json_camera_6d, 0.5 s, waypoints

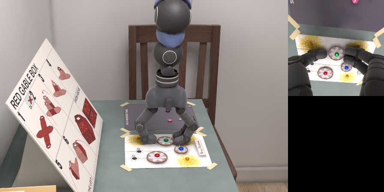R 59 128 1209, -1 91 42, 100 -3 8, 46, tips 0 -35 158, 15 33 160, -15 33 160. Base. Camera 1426, 1 -91 -42
{"arm": {"position": [0.059, 0.128, 1.209], "rotation": [-0.090, -0.419, 0.904, 0.996, -0.032, 0.084], "gripper": 0.046, "thumb": [0.000, -0.035, 0.158], "index": [0.015, 0.033, 0.160], "middle": [-0.015, 0.033, 0.160]}, "base": [0.000, 0.000, 0.000]}

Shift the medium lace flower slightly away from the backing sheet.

{"arm": {"position": [0.065, 0.114, 1.203], "rotation": [-0.090, -0.419, 0.904, 0.996, -0.031, 0.084], "gripper": 0.039, "thumb": [0.000, -0.032, 0.158], "index": [0.015, 0.029, 0.160], "middle": [-0.015, 0.029, 0.160]}, "base": [0.000, 0.000, 0.000]}
